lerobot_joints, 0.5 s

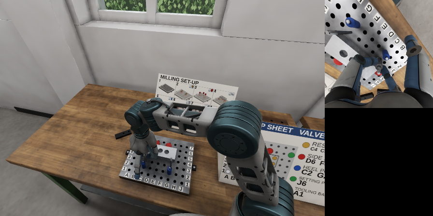R joints 23 -97 28 89 0 63 -17, 335 344 942, 0 0 -100, -1 100 0, 13, tips 0 -16 157, 97 0 156, 0 16 157, -98 0 156. Torso joints 574. Base. Head 14 43. Camera 20 184 1552, 71 18 -68, 25 -97 0
{"j1.pos": 23.3, "j2.pos": -96.8, "j3.pos": 28.1, "j4.pos": 88.6, "j5.pos": 0.1, "j6.pos": 63.3, "j7.pos": -17.2, "grip.pos": 8, "thumb_x.pos": 0.0, "thumb_y.pos": -16.0, "thumb_z.pos": 157.0, "index_x.pos": 97.1, "index_y.pos": 0.0, "index_z.pos": 156.1, "middle_x.pos": 0.0, "middle_y.pos": 16.1, "middle_z.pos": 156.9, "ring_x.pos": -97.7, "ring_y.pos": 0.0, "ring_z.pos": 156.2, "t1.pos": 574.3, "forward.pos": 0.0, "left.pos": 0.0, "turn_left.pos": 0.0, "pan.pos": 14.3, "tilt.pos": 43.0}

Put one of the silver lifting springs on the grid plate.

{"j1.pos": 26.1, "j2.pos": -99.5, "j3.pos": 31.0, "j4.pos": 87.7, "j5.pos": 0.0, "j6.pos": 61.2, "j7.pos": -17.3, "grip.pos": 0, "thumb_x.pos": 0.0, "thumb_y.pos": -5.9, "thumb_z.pos": 151.9, "index_x.pos": 96.7, "index_y.pos": 0.0, "index_z.pos": 156.2, "middle_x.pos": 0.0, "middle_y.pos": -0.6, "middle_z.pos": 148.0, "ring_x.pos": -97.6, "ring_y.pos": 0.0, "ring_z.pos": 156.2, "t1.pos": 574.5, "forward.pos": 0.0, "left.pos": 0.0, "turn_left.pos": 0.0, "pan.pos": 14.1, "tilt.pos": 43.1}
